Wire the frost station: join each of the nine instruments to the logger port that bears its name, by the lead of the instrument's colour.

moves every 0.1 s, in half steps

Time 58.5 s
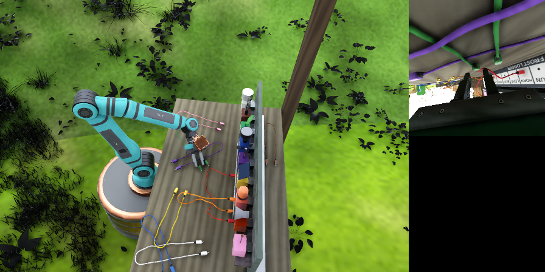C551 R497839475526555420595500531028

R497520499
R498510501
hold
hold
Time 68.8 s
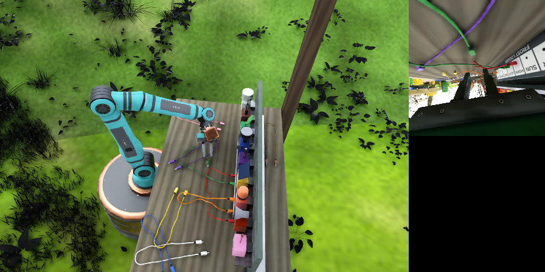C551 R508828483506558418600499506028

R498520501
R497508499498500501500
hold
hold
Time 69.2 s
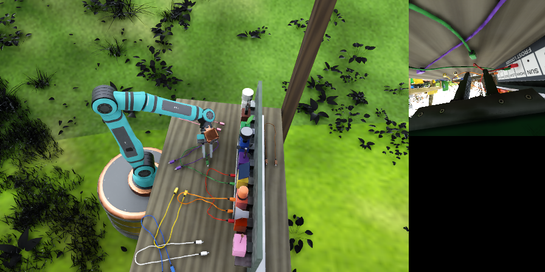C551 R508830483505557418600499506028

hold
R497506499
R497516499501498502500
R497530499501496502500
R497540499503494501500
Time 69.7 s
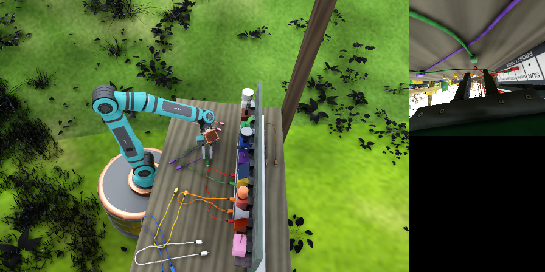C551 R508834483506557418600500507028

R497544499
R496542498
R497532499500498500500
R497522499
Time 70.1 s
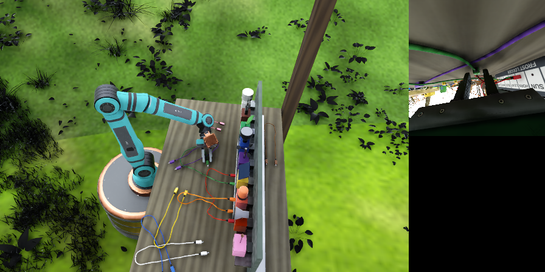C551 R508841483507557418600500509028

R498510501
hold
hold
hold
R497498499500500500472
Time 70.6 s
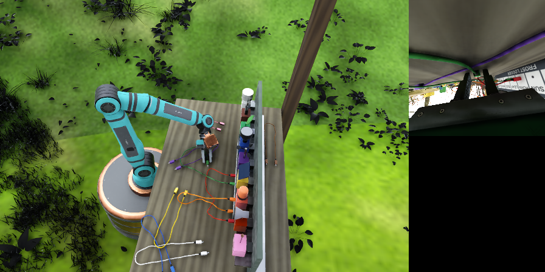C551 R508842483507557419600500509028

hold
hold
R500498500
hold
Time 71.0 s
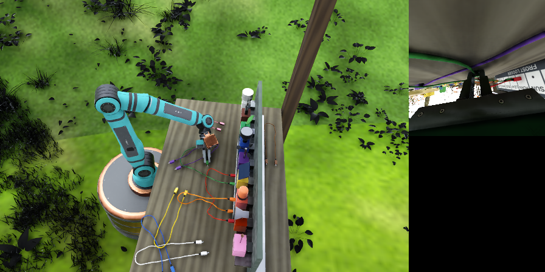C551 R508842483507557418600500509013

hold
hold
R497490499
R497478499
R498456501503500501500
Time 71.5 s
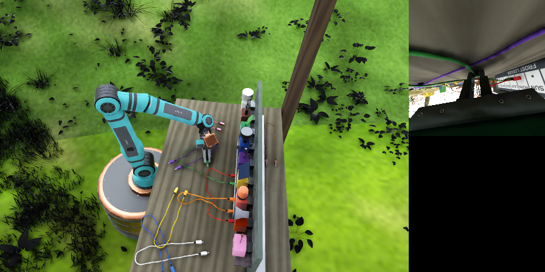C551 R508841483507557419600500509013

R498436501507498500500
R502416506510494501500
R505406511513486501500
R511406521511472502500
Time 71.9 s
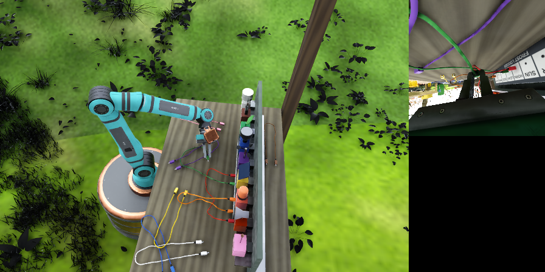C551 R508828484510562422599500512014

R517414530510458501500
R520424539507446500500
R524432544506440501500
R527436547503436501500
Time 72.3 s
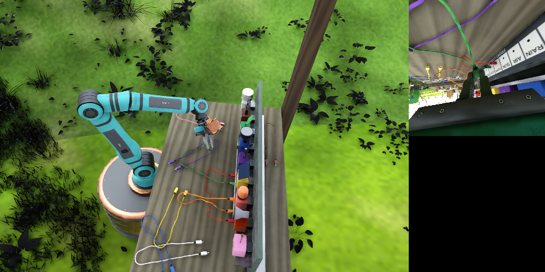C551 R512814490530566431592501540013

R528442548503434501500
R528450551502434499500
R528458551502434499500
R527468549502434499500
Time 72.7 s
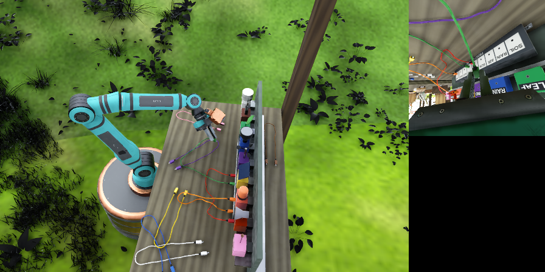C551 R517805498553567448569501572013

R527476549503432501500
R527482549502434499500
R531486549501436497500
R541490542500444493500
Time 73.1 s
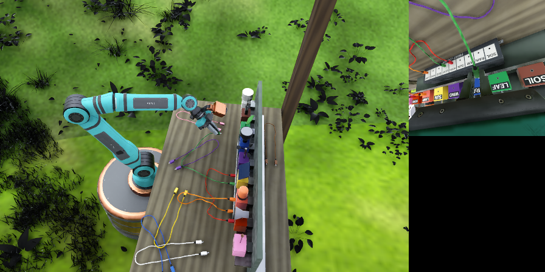C551 R522802507569567473536501593013

R554492532500452488500
R570496517499468484500
R581500505498480482500
R582504498498492482500
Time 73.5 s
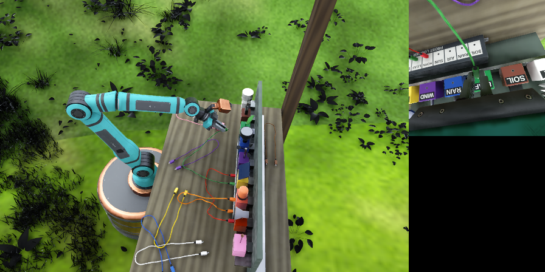C551 R533801511578561489514500599013

R569502494499496487500
R549500495499500491500
R528498496
R511498498
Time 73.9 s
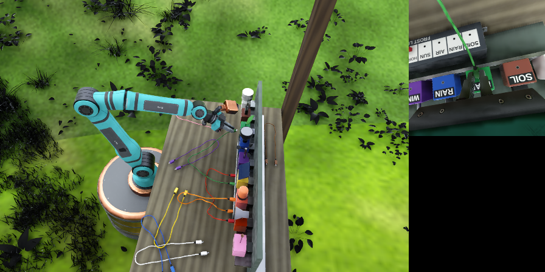C551 R544801510582556490513500599013

R502498499
hold
hold
R500498500
R504500500
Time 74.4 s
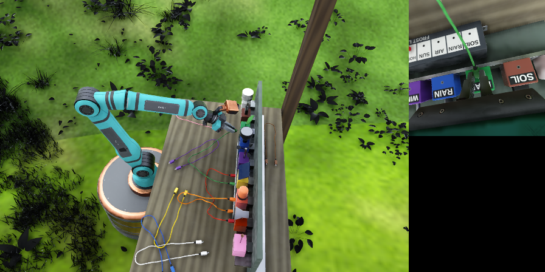C551 R544801510582556489513500599013

R509500499
R511500498
R511498498
R509498499
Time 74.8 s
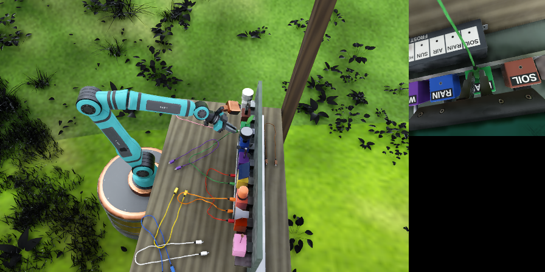C551 R546802509582556489513500599013

R509498499
R509498499
R513496499
R518496498
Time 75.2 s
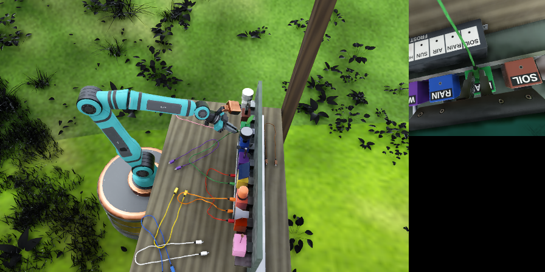C551 R547802509581557489513500599013

R522498498
R500498500499500498500
R498498501500500496500
hold
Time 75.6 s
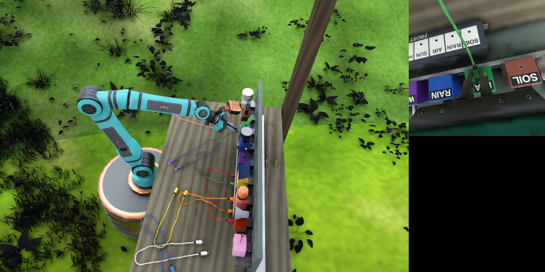C551 R547802509582557489513500599013

hold
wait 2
R500496500500500496500
R500496500499500487500
R502496499499498479500
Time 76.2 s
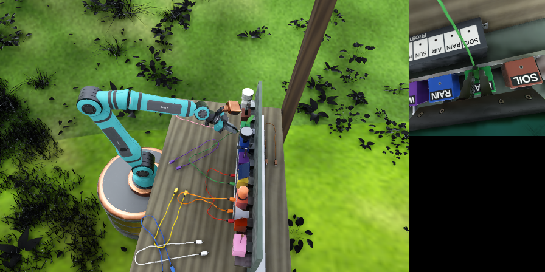C551 R547802509583554489513500599013

R504498500498498482500
R509498499
R512498500
R516498499
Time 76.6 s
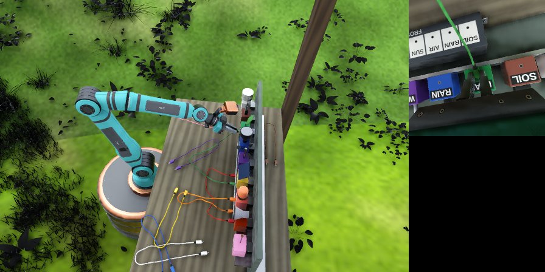C551 R547802509587548489512500599013

R521498499
R525498498
R500500500500500500500
R500496500
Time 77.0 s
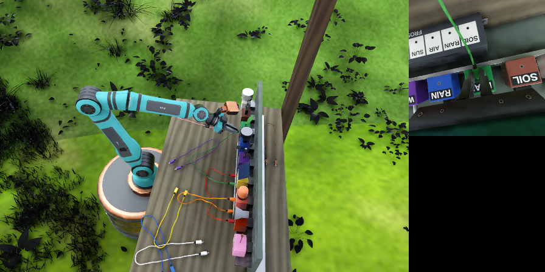C551 R548802509586549489513500599013

R498498501
hold
hold
hold
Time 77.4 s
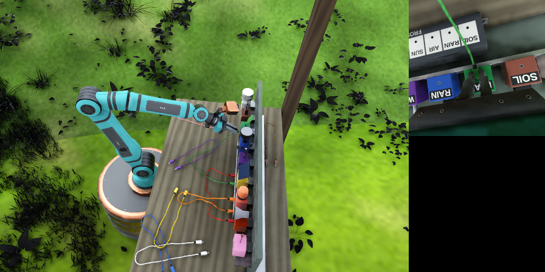C551 R548802509587549489513500599013

R500498500499500498500
R502498499498500494500
R502498499499500487500
R503498501498500482500
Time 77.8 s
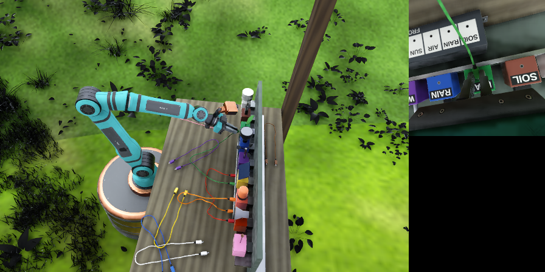C551 R548802509589544489512500599013

R506500501499500484500
R510500501
R514500500
R518500498
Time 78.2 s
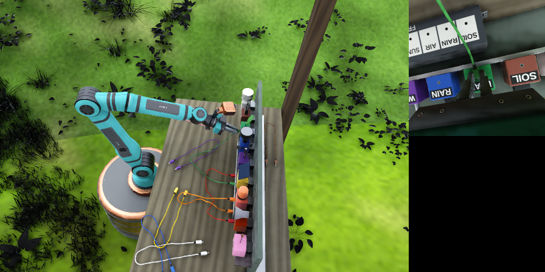C551 R548802509591539488513500599013

R522500498
R527500497
R529498498
R531496497
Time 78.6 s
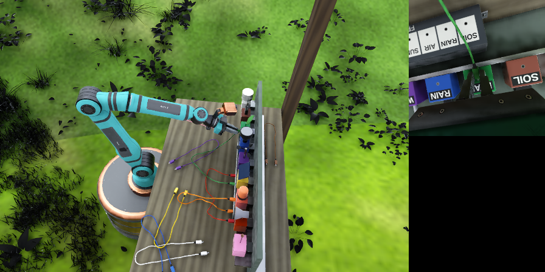C551 R549803509591540488513500599014

hold
R525494498
hold
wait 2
R525494498
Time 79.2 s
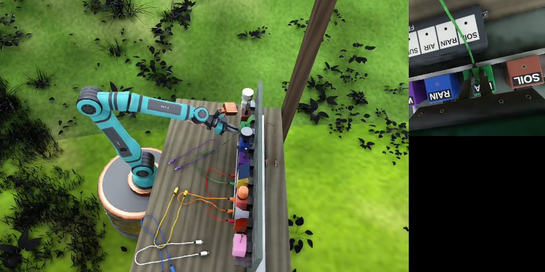C551 R550803509591541488513500599013

R529494498
R531494497
R531494497
R529494498
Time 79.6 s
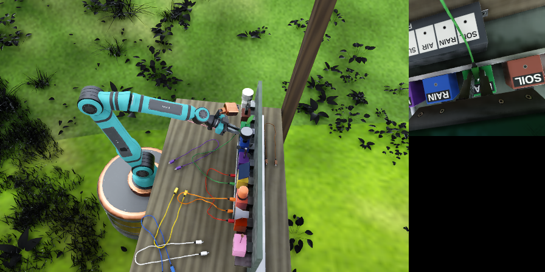C551 R551803509591541488513500599014

hold
hold
R512494500
R503494501
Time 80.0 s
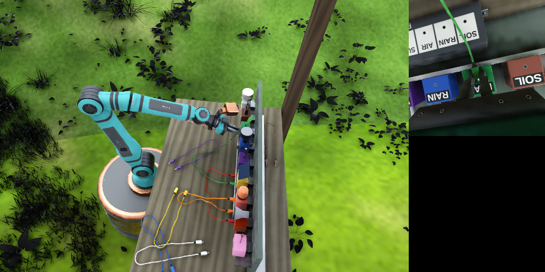C551 R551803509591540488513500599013

R500494500
hold
hold
hold
R494496499499500503500
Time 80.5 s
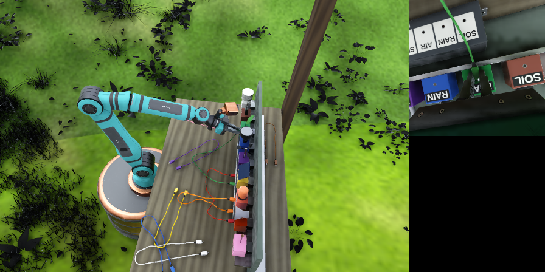C551 R551802509591540489512500599013

R488492500500500507500
R473488503501500513500
R460484504503500519500
R448482507503500527500
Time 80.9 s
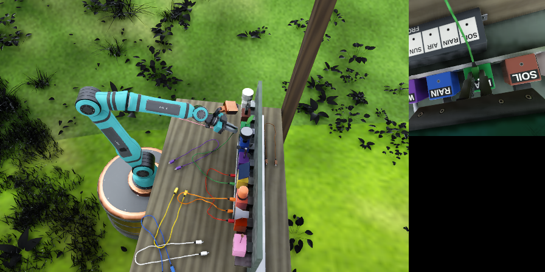C551 R547801509587547489513500599013

R440484510503498531500
R437492516503492534500
R436502519504484536500
R439518527502470537500
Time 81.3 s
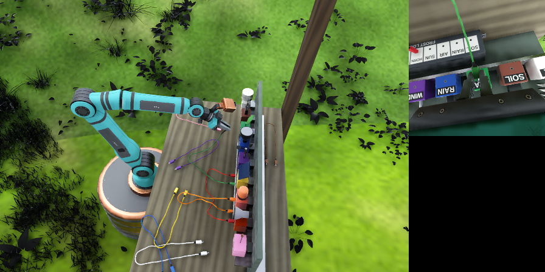C551 R536800512577564494507500600013

R442532535500460538500
R441544542497450540500
R443550544496446538500
R443552544493442538500
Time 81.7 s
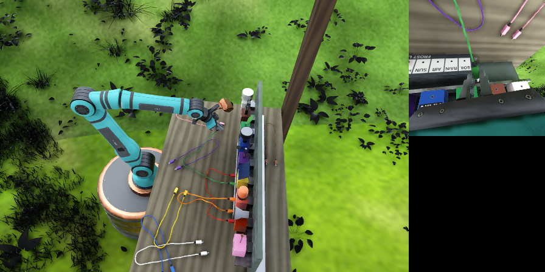C551 R526808519559580513478501597013

R443554544490442537500
R443554544486444537500
R443554541482444535500
R443554541479444535500
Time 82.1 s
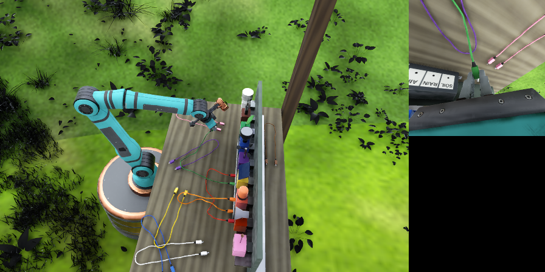C551 R517817526534591522446501584013

R443554541475444532500
R443554541473444532500
R442554539472444527500
R445554537472448523500
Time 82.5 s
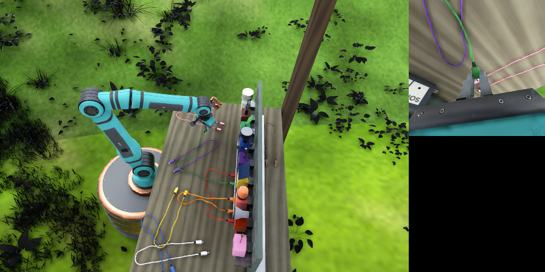C551 R507827534511598514421500561013

R452556533474454519500
R466554524480466513500
R476554515487478509500
R487550509493488504500
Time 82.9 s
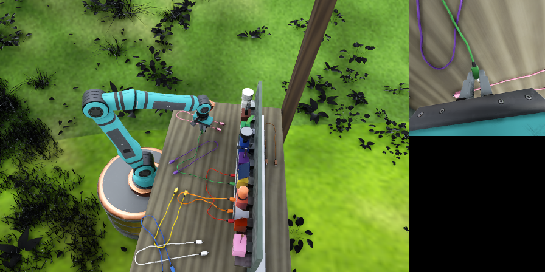C551 R501837538501600504410500544013

R492544503
R498532501
R499522498
hold
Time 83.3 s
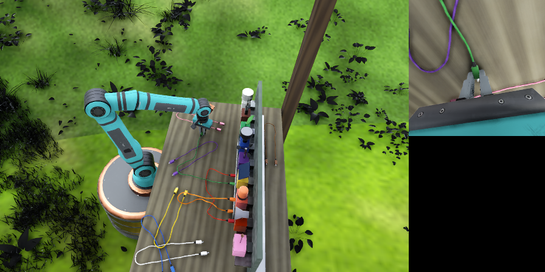C551 R501843538501600503409499542013

R497502499
R498498501
hold
hold
R498498501500500500515
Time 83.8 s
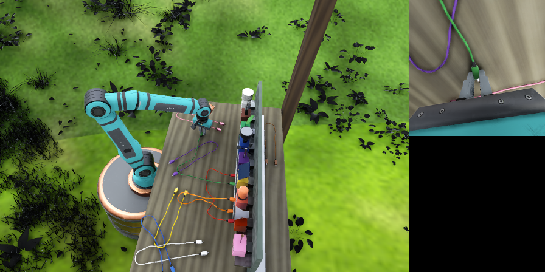C551 R501843538501600503410499543013

hold
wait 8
R497498499
hold
hold
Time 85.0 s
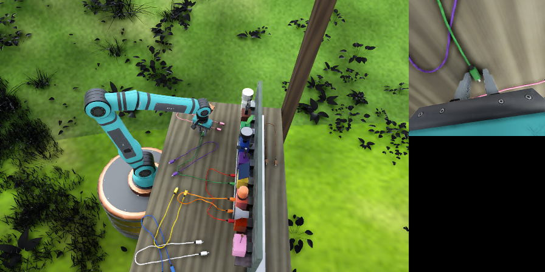C551 R501843538501600503410499543028

R497498499503500498500
R499498498508498495500
R499498498518494491500
R499498498527492487500
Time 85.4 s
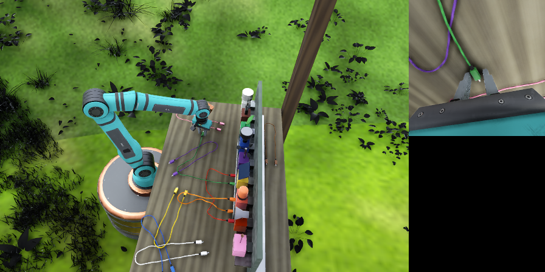C551 R501843538504599510409500541028

R498498497534490486500
R498498497537490484500
R498496497538490485500
R499498498538490485500
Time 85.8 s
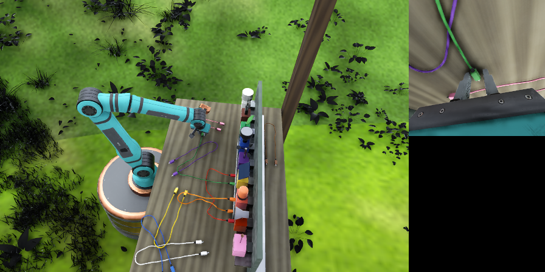C551 R501843537511594532406500535028

R499496498537490488500
R499498498537490488500
R499496498537490488500
R499498498539490487500
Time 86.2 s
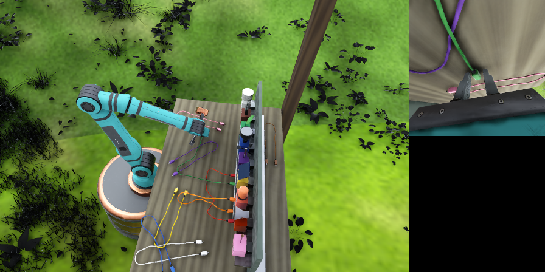C551 R501842537516583553404500529028

R499498498539490487500
R499496498538490490500
R499496498537490491500
R499496498535490492500
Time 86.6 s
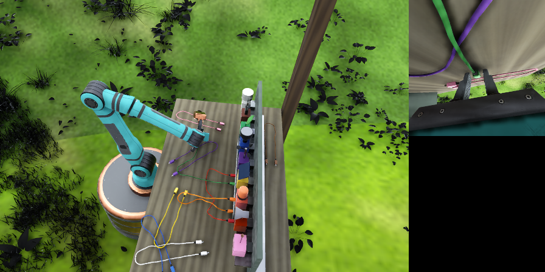C551 R501842537517567572403500523028

R499498498529492493500
R499498498521494496500
hold
hold
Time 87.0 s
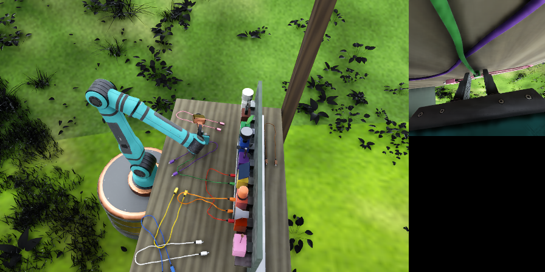C551 R501842536516557580402500520028

hold
R497498499500500500472
hold
hold
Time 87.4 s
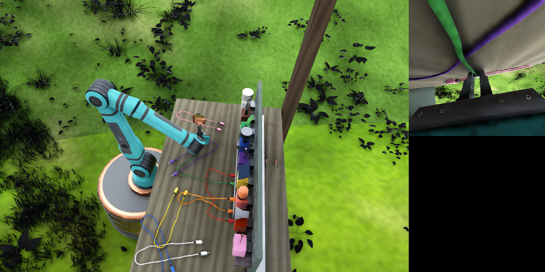C551 R501842536516557580402500520013

R498498501
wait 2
R498490501
R498480501
R497458499497500499500
R499438498494502502500
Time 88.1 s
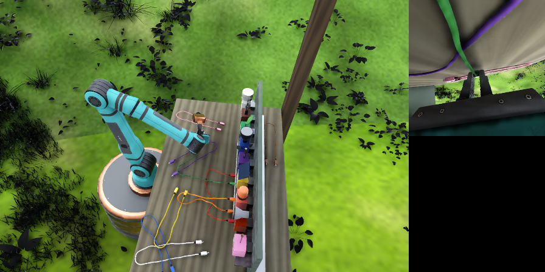C551 R501839536516558580402500520013

R501418497489506502500
R506410494488514503500
R513410487489526502500
R521418477491538501500
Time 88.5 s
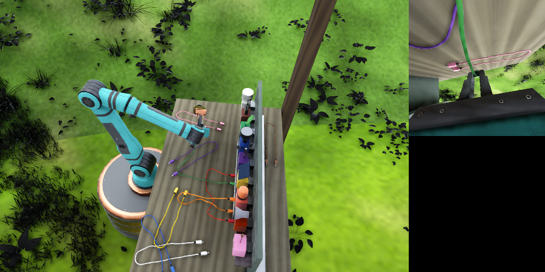C551 R502825535520563575404500527013

R528428470494550502500
R532436468496558500500
R533440467497564499500
R535444466497566499500
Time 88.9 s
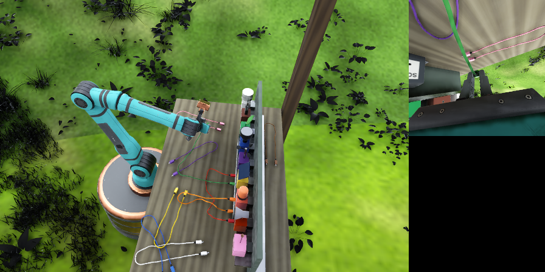C551 R507813530542566562417500556013

R534448464497566499500
R534456464498566501500
R534464464497564499500
R534474464499564498500
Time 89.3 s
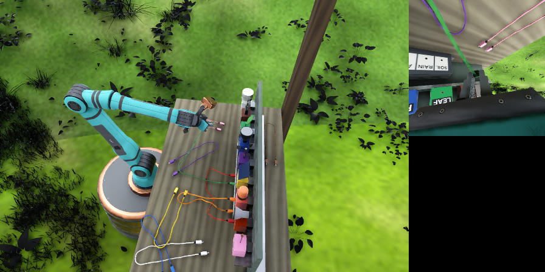C551 R513805524562567541445499584013

R536480463499564498500
R534484464499566498500
R534486464499562498500
R535486466499560498500
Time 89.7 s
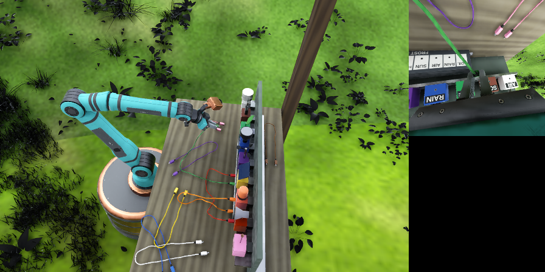C551 R519802517572567514481500598013

R544490469498552494500
R556492472498544489500
R571496478499532484500
R583500481500520481500
